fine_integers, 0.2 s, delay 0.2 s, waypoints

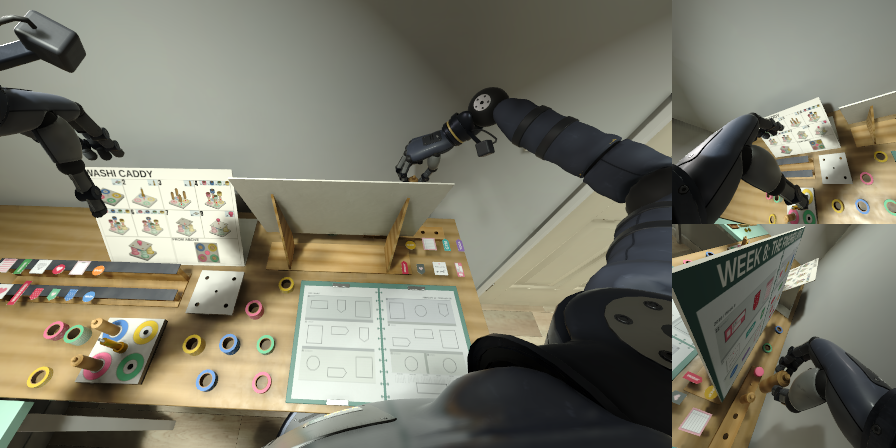R 528 -388 264, 1 -1 -100, 43 90 0, 17, tips 16 32 124, 24 64 125, 6 63 125, -10 42 56, -22 41 51. L 474 173 496, 0 0 -100, -100 0 0, 96, tips 15 12 123, 21 -106 124, 4 -106 125, -13 -107 122, -28 -104 102. Base. Head -20 52. Camera 121 -26 731, 58 -21 -79, -34 -94 0
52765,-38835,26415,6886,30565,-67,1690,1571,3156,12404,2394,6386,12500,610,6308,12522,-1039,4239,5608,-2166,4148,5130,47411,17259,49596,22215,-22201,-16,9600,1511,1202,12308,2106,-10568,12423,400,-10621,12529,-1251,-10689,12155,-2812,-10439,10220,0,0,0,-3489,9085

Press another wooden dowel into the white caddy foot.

52427,-36269,31698,6792,30687,50,230,1732,4948,11802,2260,5451,12229,604,5358,12135,-1062,4279,5587,-2083,4047,5193,47396,17267,49607,22219,-22205,-1,9600,1511,1202,12308,2106,-10568,12423,400,-10621,12529,-1251,-10689,12155,-2812,-10439,10220,-1,1,0,-3467,9079
